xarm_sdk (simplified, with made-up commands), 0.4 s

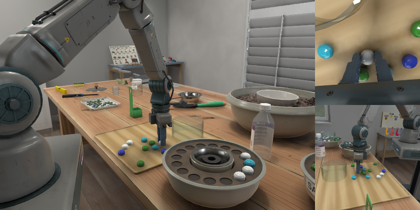R 448 361 22, 0 1 -100, 5 -100 -1, 24. Camera 235 -447 398, 23 94 -27, 97 -25 -2
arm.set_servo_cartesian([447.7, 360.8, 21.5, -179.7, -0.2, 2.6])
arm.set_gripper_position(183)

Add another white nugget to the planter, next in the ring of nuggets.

arm.set_servo_cartesian([448.4, 356.6, 46.3, -179.7, -0.2, 2.6])
arm.set_gripper_position(0)
